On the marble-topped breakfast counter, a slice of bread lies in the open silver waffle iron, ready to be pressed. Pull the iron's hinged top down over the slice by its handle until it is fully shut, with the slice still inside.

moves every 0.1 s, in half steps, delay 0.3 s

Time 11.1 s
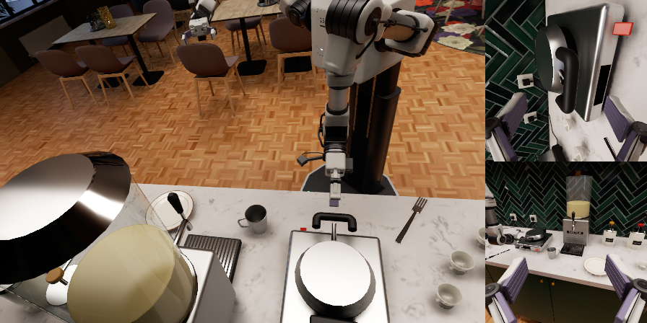C542 R443591519505507400400498495096e488551626 L535660371481549415510587548096e554556416

L502482501510500499500
L501494498
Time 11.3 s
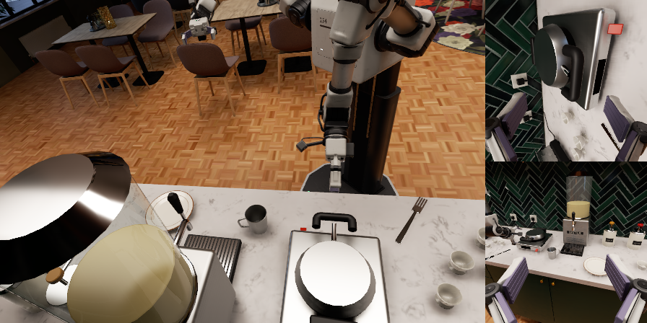C542 R444591520505507400400498495096e488551626 L536652375482559421513581557096e562543420

hold
hold
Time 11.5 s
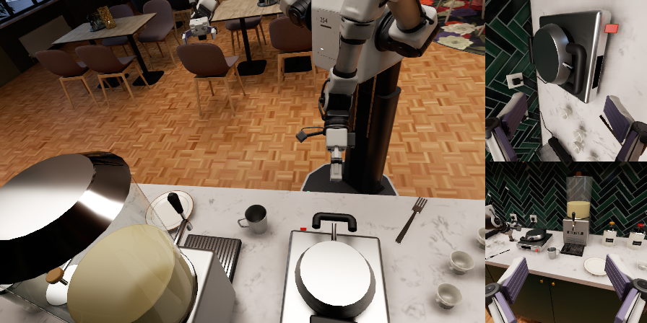C542 R444591520505507400400498495096e488551626 L536647377483564425514577563096e568537422

hold
hold
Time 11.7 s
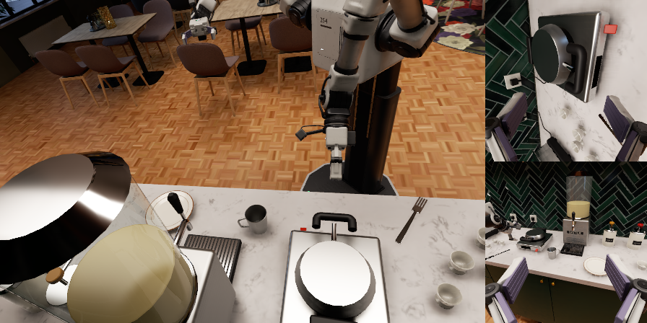C542 R444591519505507400400498495096e488550626 L536646376483566427514575564096e569536422

hold
hold
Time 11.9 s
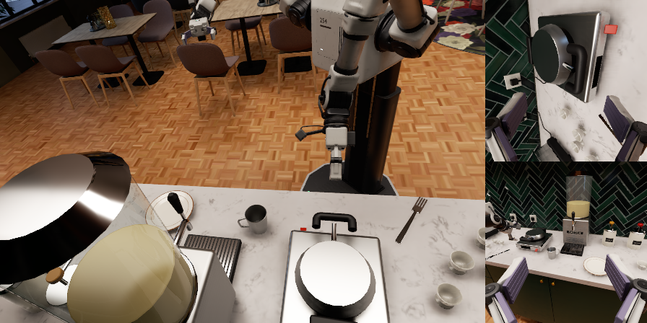C542 R443591519505507400400498495096e488551626 L536646376484566427514575564096e570536422

hold
hold
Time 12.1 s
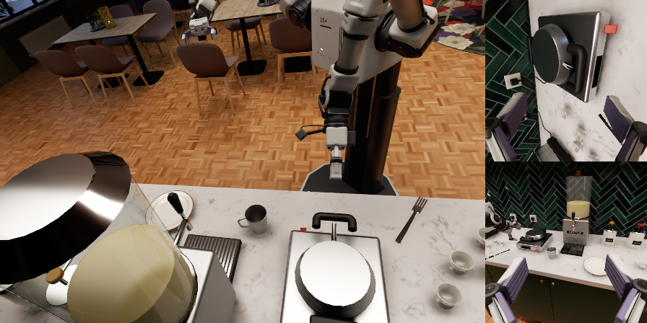C542 R444591520505507400400498495096e488551626 L536646377483566427514575564096e570536422

hold
hold
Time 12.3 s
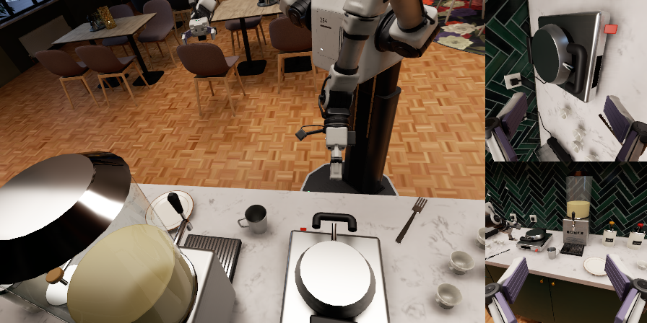C542 R444591520505507400400498495096e488551626 L536646376483566427514575564096e570536422

hold
hold
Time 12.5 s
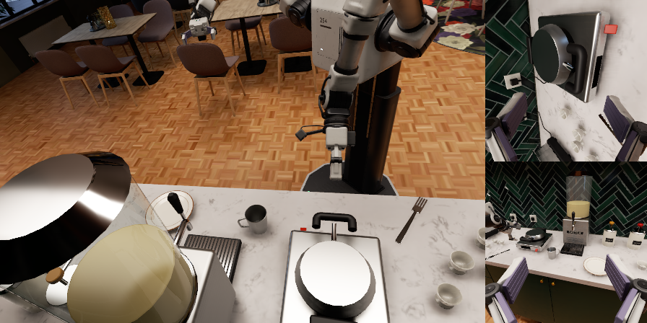C542 R444591520505507400400498495096e488551626 L536646376484566427514575564096e570536422

hold
hold
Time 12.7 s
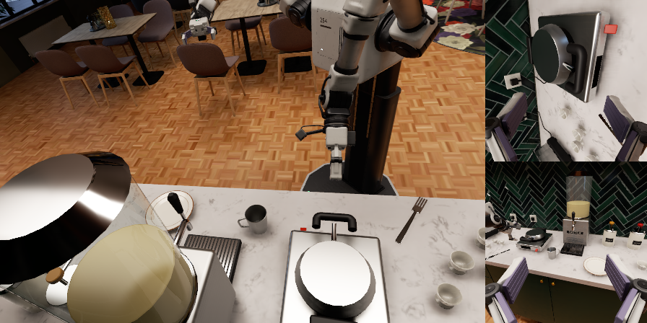C542 R444591520505507400400498495096e488551626 L536646377483566427514575564096e570536422

hold
hold
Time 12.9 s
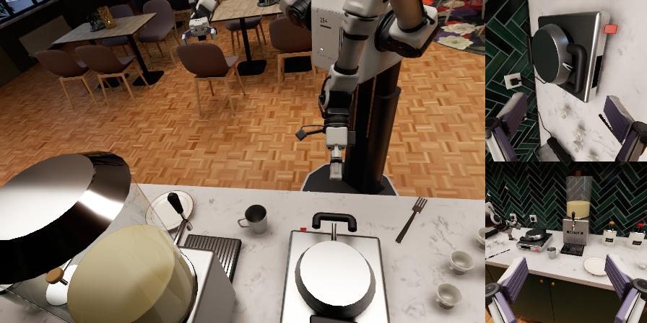C542 R444591520505507400400498495096e488551626 L536646377483566427514575564096e570536422

done
